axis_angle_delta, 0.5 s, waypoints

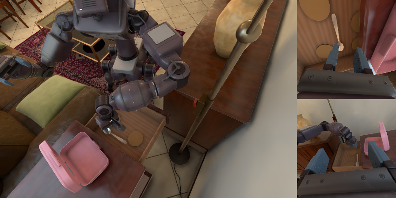R 692 -222 455, 23 97 0, 97 -23 -8, 94. L 785 147 185, 27 -7 -96, 76 -59 26, 36. Camera 981 446 892, -48 -16 -86, -19 98 -8

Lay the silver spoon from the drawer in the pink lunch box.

right position: 0.0 0.0 0.0
left position: -0.5 0.5 -9.8; rotation: 0.56 0.40 0.73 24.8
